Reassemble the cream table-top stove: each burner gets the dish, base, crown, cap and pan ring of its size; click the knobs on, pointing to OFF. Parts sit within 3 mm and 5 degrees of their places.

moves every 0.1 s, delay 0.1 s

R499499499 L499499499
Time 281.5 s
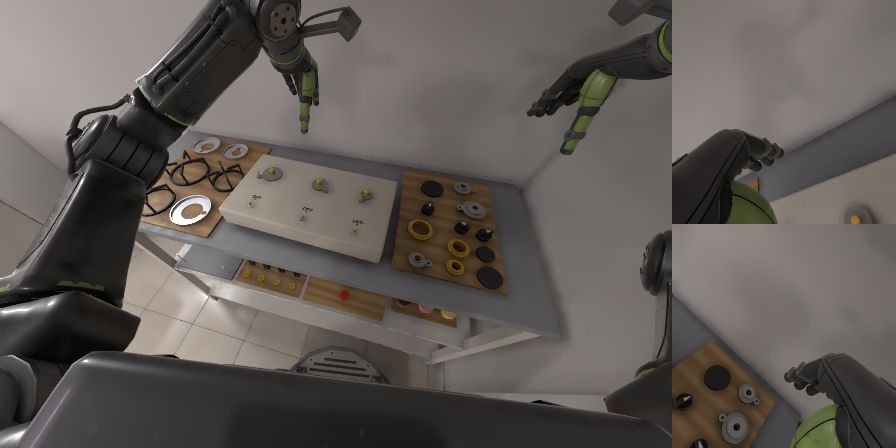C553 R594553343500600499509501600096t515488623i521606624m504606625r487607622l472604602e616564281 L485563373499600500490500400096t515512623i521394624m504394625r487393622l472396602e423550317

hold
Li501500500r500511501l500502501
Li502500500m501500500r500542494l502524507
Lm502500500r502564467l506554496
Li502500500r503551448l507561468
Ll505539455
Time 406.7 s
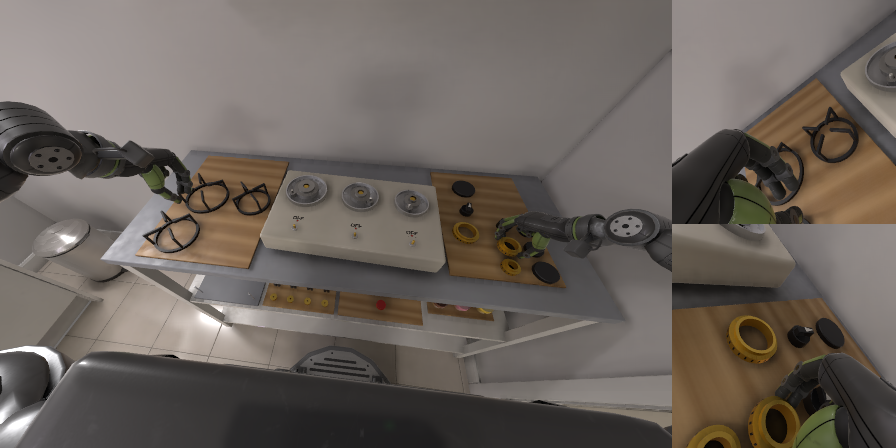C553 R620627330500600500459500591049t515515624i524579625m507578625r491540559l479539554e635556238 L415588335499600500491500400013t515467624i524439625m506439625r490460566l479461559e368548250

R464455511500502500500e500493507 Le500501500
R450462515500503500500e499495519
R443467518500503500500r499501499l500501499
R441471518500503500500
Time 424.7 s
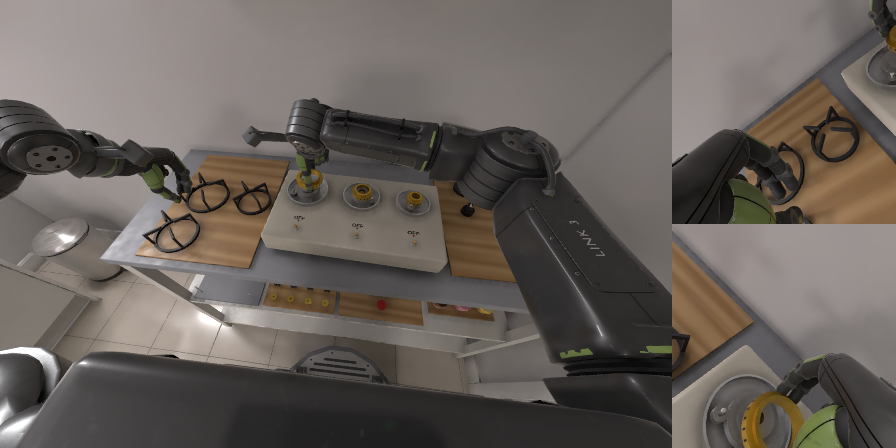C553 R483599364501600500492500600063t515506625i524584625m506584625r490543556l478542551e558550311 L416587335500600500491500400013t515467624i524439625m506439625r490460566l479461559e369548250

hold
R501498499
hold
R500506503
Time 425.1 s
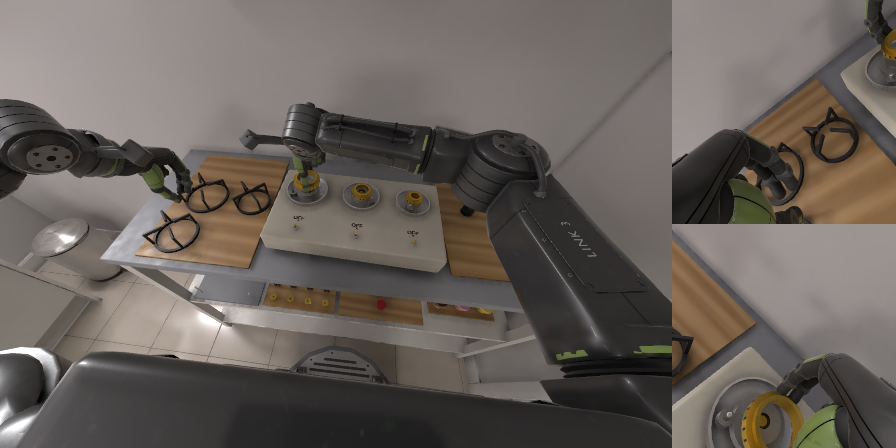C553 R482600365500600501492499600063t515506625i524584625m506584625r490543556l478542551e556551311 L416587335500600500491500400013t515467624i524439625m506439625r490460566l479461559e369548250

R499516510
R499520509
R500516504
R501509499
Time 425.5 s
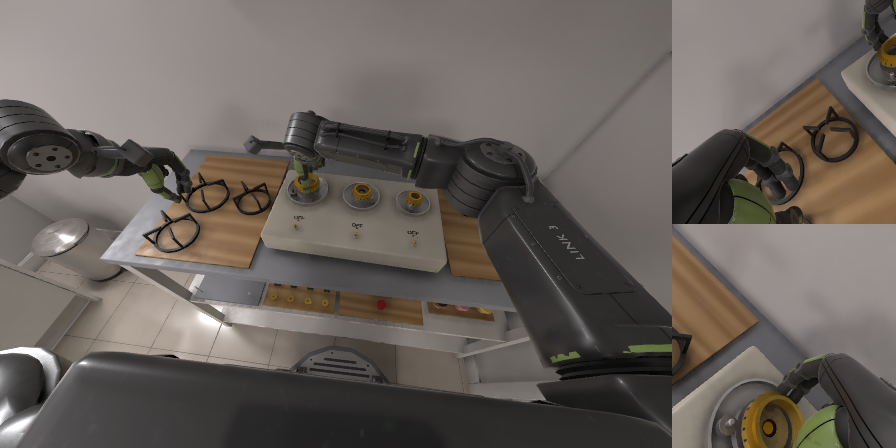C553 R481606368500600501492499600063t515506625i524584625m506584625r490543556l478542551e554555311 L416587335500600500491500400013t515467624i524439625m506439625r490460566l479461559e369548250

hold
hold
hold
R501499499t501517499i499491500m500492499
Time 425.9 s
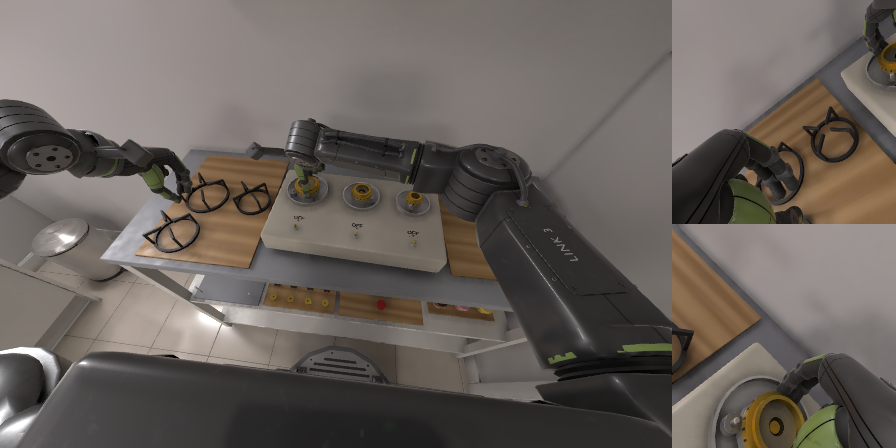C553 R481608368500600501492499600063t515506625i524584625m506584625r490543556l478542551e554556311 L416587335500600500491500400013t515467624i524439625m506439625r490460566l479461559e369548250

Rt501507500i500496500m500496500
Rt500499500i500501500m500501500
Rt500498500i500503500m500503500
Rt500496500i500505500m500505500
Rt500494500i500508500m500508500r500498502l500499501
R501498499t500495500i500506500m500506500r500498506l500498505
R501490499t500499500i500503500r500500505l500498504
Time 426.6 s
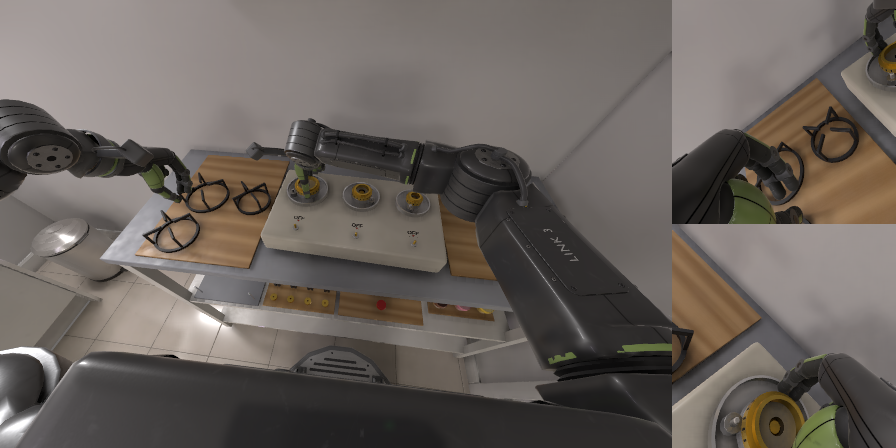C553 R481609368500600501492499600073t515501625i524590625m506590625r490542556l478542551e554556311 L416587335500600500491500400013t515467624i524439625m506439625r490460566l479461559e369548250

R501481499r500499503l500500504
R501476499t500502500r500500502l501499504
R501477498r500500502l501499504e497486501
R501484499r500500502
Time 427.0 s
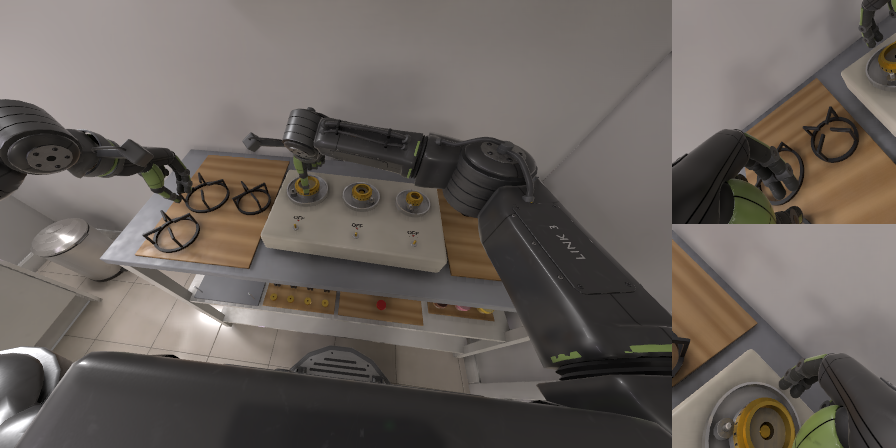C553 R481602368500600501492499600078t515500624i524593625m506593625r490541561l478540556e554553311 L416587335500600500491500400013t515467624i524439625m506439625r490460566l479461559e369548250

Rr500500502l500500502
Rr500500502
Rr500500502
hold
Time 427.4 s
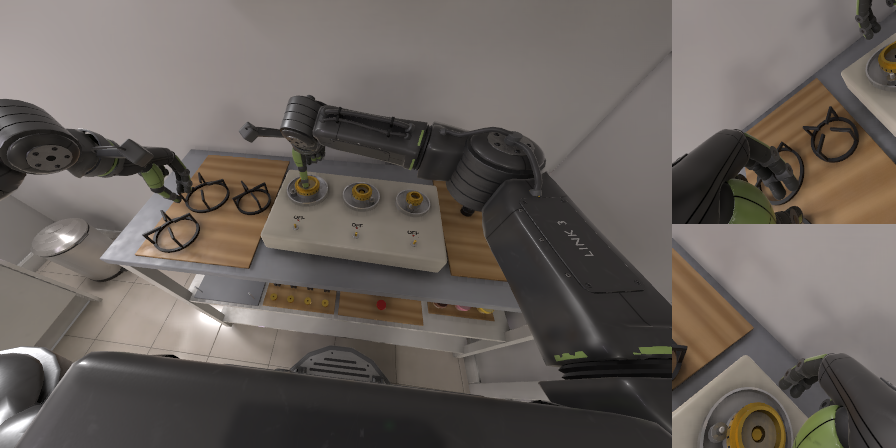C553 R481599368500600501492499600077t515501624i524593625m506593625r490541565l478539560e554550311 L416587335500600500491500400013t515467624i524439625m506439625r490460566l479461559e369548250

Rt500499500i499502500m500496499
Rt500495500i496506500m499478493
Rt500491499i493510499m499456472
Rt500489499i493510499m500458456
Rm501475463r500499501
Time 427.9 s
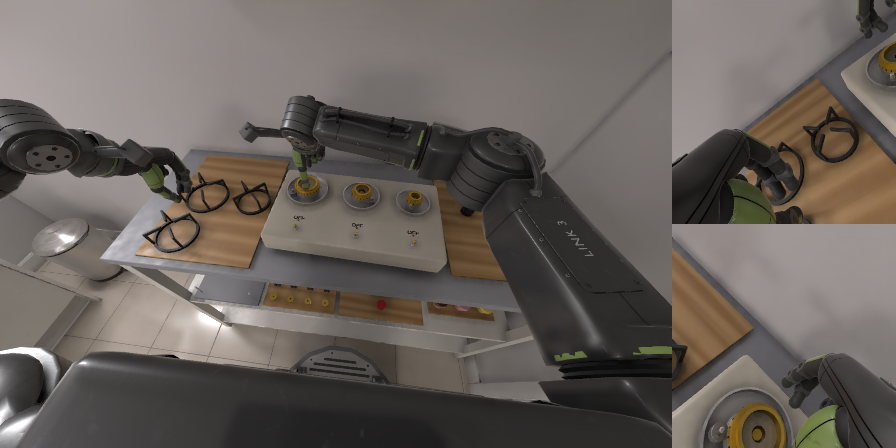C553 R481599368500600501492499600073t515496624i520600625m505568616r490541565l478539560e554550311 L416587335500600500491500400013t515467624i524439625m506439625r490460566l479461559e369548250

Ri498502499m501493480
Rm501498493
Rm500500495
Rt500506501i499497500m500500496
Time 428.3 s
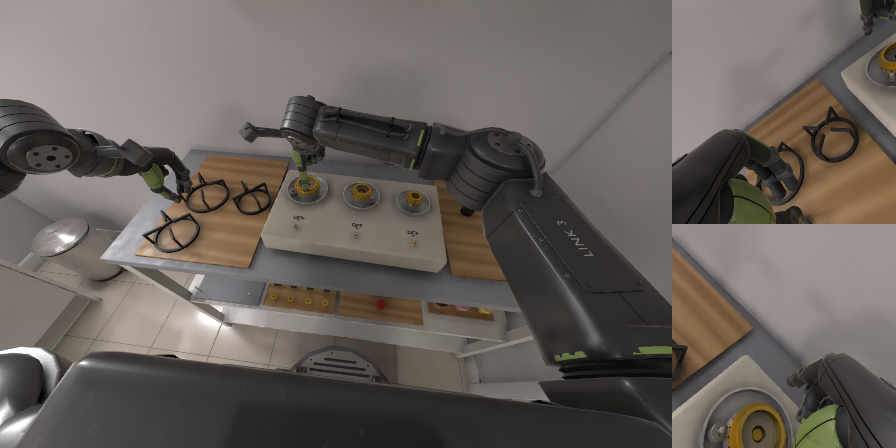C553 R481599368500600501492499600070t515488623i516602625m506543578r490540566l478539560e554550311 L416587335500600500491500400013t515467624i524439625m506439625r490460566l479461559e369548250

R507497497500501500500t500516501i499489501
R515494495500502500500t501515499i500490500
R530490492500504500500t500512495
R544487488500507500500t500510488i500494491
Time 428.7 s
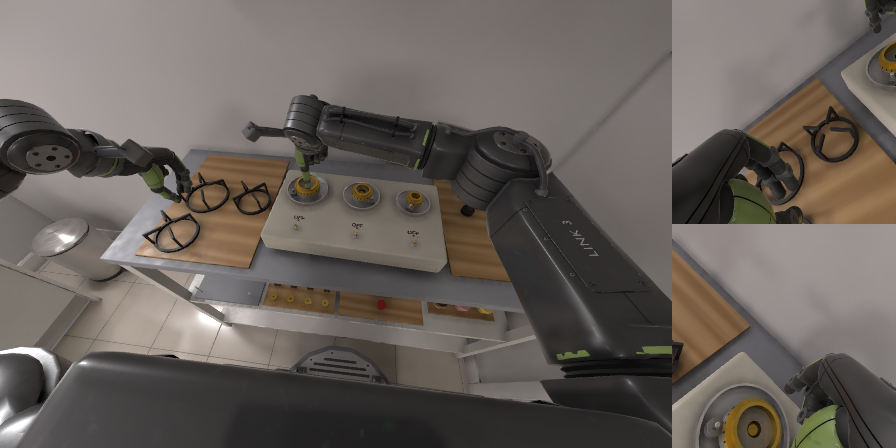C553 R484598368500600501493499600051t515502624i515591626m506543575r490540566l478539560e557550311 L416587335500600500491500400013t515467624i524439625m506439625r490460566l479461559e369548250

R555486485500509500500t499504494i500490485e546491494
R559488484499509500500t500503494i500496492e549490490
R562491484499509500500t500503494i500497492e550494486 Le501499500
R562495483499510500500t500506495i500500503m500500499r500500499e549499483
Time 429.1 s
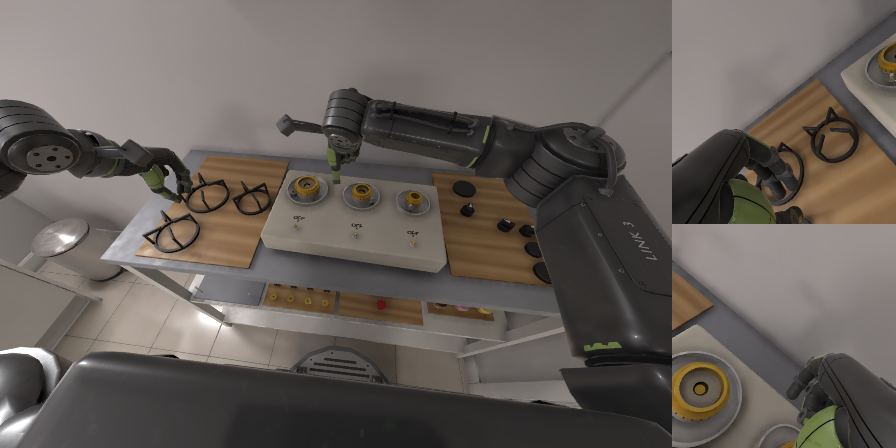C553 R505593362500600501505499600037t515510615i515581614m506543575r490540566l478539560e576547309 L416587335500600500491500400013t515467624i524439625m506439625r490460566l479461559e369548250

R561496483500510500500t500502496i500500499m500500499e548497479
R561499483499509499500t500502500i500498500
R562501483499509499500t500505500i501493497m500500498r500501498l501500498
R562502483499509500500t500509499i501489497m500500497r500500497l501500497
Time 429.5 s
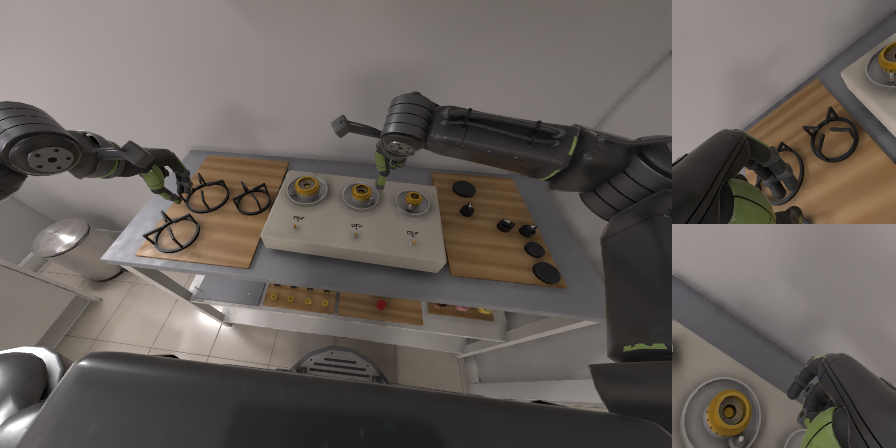C553 R531592356500600501519499598033t515514610i515581614m506543574r490540566l478539560e598546300 L416588335500600500491500400013t515467624i524439625m506439625r490460566l479461559e369548250

R562505483499510500500t500499500i500502500m500500501r500500501l501500500
R561507483499510500500t500499500i500501500m500500501r500500501l500501500e536502464
R560508483500509500500t500493500i499507499m500500503r500500502l500500502e534503461
R560509484500509500500m500500501e531505459
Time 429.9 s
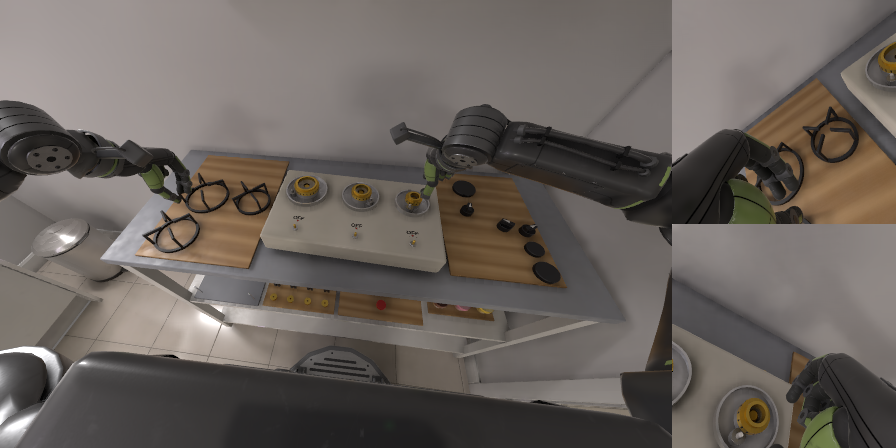C553 R557594349500600500533500594028t515517610i516577612m506543573r490540565l479539559e615548285 L416587335500600500491500400013t515467624i524439625m506439625r490460566l479461559e368548250

R560511484500510499500e527504459
R560513484499510499500e523504458
R559513484499509500500e520503458
R559513484500509500500
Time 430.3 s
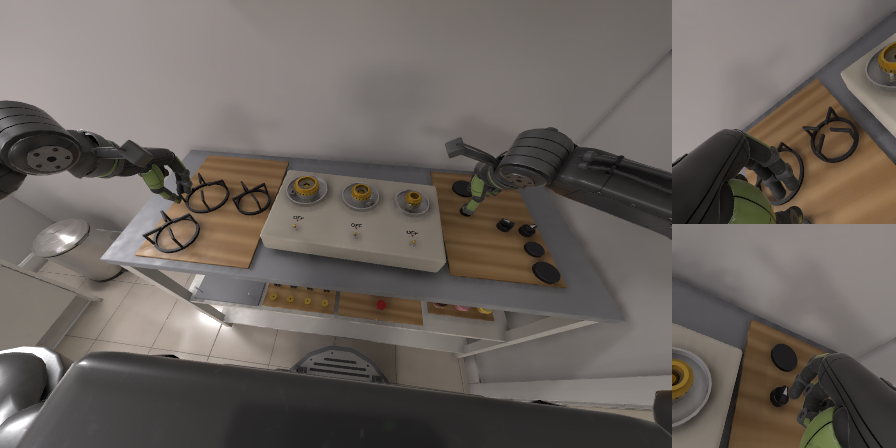C553 R583599343500600500546500589033t515513610i515580611m506543574r490540566l479539560e628550267 L416588335500600500491500400013t515467624i524439625m506439625r490460566l479461559e368548250

R559515484500510500500
R558516484500510500500
R558517485500509500500
R557517485500509499500
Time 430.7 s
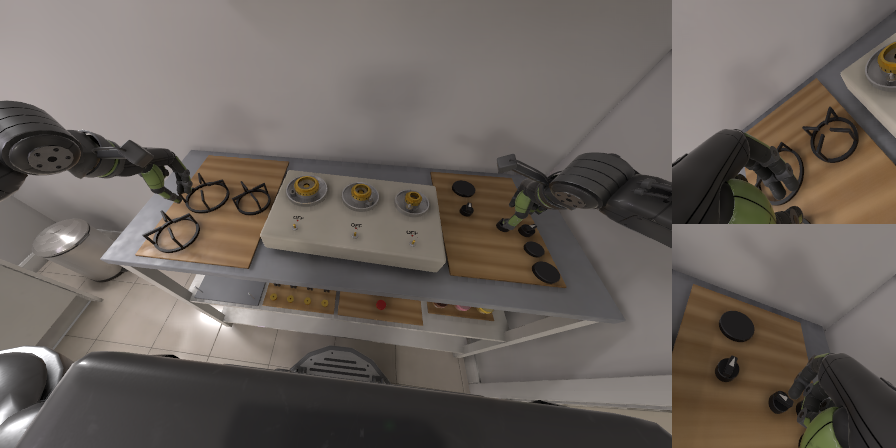C553 R608606336500600500558501581034t515513610i515580611m506543574r490540566l479539560e634552250 L416587335500600500491500400013t515467624i524439625m506439625r490460566l479461559e368548250

R554517485500509499500
R550516486501509500500
R539512489501507500500
R525508493500504500500
